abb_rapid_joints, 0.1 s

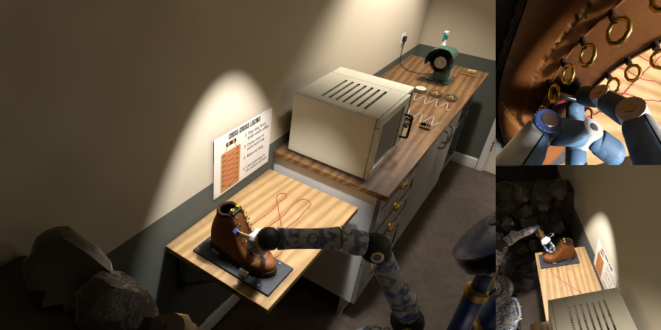R joints -15 23 9 75 -47 74 140, 628 46 923, 44 -53 -73, -39 -84 38, 14, tips 0 29 103, 6 2 147, -10 2 148. Torso joints 257. Base. Camera 121 1125 2038, 38 -75 -54, -87 -48 5
MoveAbsJ [-15.2,23.2,9.0,74.5,-47.1,73.5,140.2], vmax, fine, tool0;
g_MoveTo 14.0;
Set_thumb [0.0,28.5,103.0];
Set_index [6.1,2.4,146.7];
Set_middle [-9.7,1.9,148.1];
Set_torso [256.5];
Set_base [0.0,0.0,0.0];

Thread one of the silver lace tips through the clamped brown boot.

MoveAbsJ [-15.2,22.8,9.0,74.7,-47.1,73.7,140.1], vmax, fine, tool0;
g_MoveTo 0.4;
Set_thumb [0.0,28.5,102.3];
Set_index [-7.1,1.1,140.1];
Set_middle [2.5,-0.2,143.0];
Set_base [-0.1,0.0,0.0];
